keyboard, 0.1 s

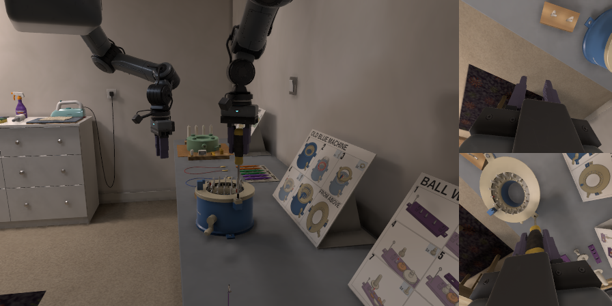R 28 207 925, 0 100 0, 96 0 -28, 30. L -239 282 1180, 1 100 0, 48 -1 -88, 36. Base. Camera 473, 0 23 97, 100 -1 0

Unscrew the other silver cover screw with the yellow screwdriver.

R> w1 q12 x30
